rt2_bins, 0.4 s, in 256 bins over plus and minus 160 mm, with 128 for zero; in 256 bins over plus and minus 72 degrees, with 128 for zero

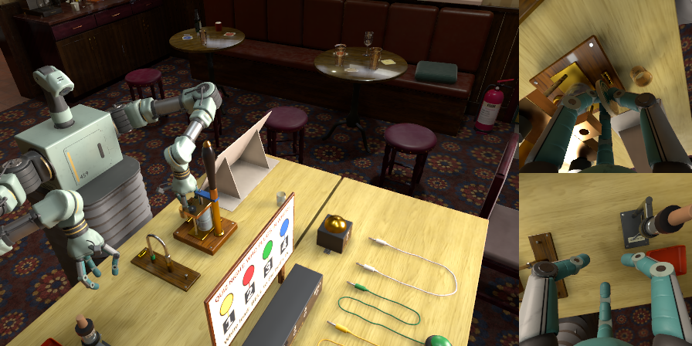R 465 -299 210, 33 -6 -94, -62 -77 -16, 53, tips 0 -34 146, 30 17 147, -30 17 146. L 407 137 111, 0 1 -100, -100 1 0, 3, tips 0 12 146, 4 -5 145, -7 -5 144. Base. Camera 1240 -676 1085, -43 68 -59, 86 51 -3

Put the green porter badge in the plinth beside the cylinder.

0 128 128 128 128 128 128 159 128 128 128 128 128 128 128 128 128 127 126 119 130 131 128 255 128 128 128 128 128 128 128 128 128 128 128 128
